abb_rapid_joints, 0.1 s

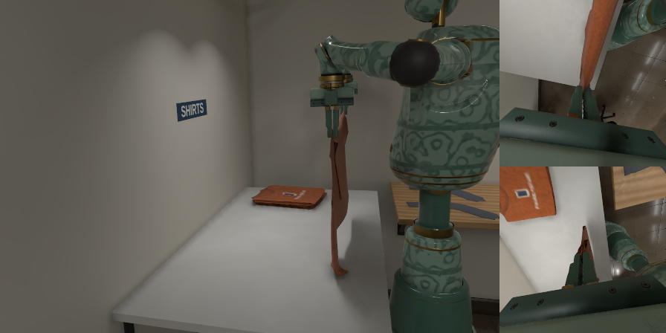R joints 83 77 -74 130 136 -121 5, 316 -328 479, -1 0 -100, -100 0 1, 4. L joints 82 74 -73 131 137 -122 10, 313 312 476, -1 1 -100, -100 0 1, 4. Torso joints 569. Base. Camera 227 1394 623, 28 -94 -21, -96 -28 -5
T_ROB_R: MoveAbsJ [83.4,76.8,-74.1,130.0,136.3,-121.2,5.0], vmax, fine, tool0;
T_ROB_R: g_MoveTo 3.8;
T_ROB_L: MoveAbsJ [82.2,74.2,-73.1,131.4,136.7,-122.4,9.8], vmax, fine, tool0;
T_ROB_L: g_MoveTo 4.2;
Set_torso [568.7];
Set_base [0.0,0.0,0.0];

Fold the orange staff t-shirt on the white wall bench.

T_ROB_R: MoveAbsJ [81.1,75.0,-74.3,127.2,132.3,-119.1,2.5], vmax, fine, tool0;
T_ROB_R: g_MoveTo 0.9;
T_ROB_L: MoveAbsJ [79.6,72.6,-73.2,128.6,132.6,-120.5,7.0], vmax, fine, tool0;
T_ROB_L: g_MoveTo 0.9;
Set_base [-0.1,-0.2,0.0];
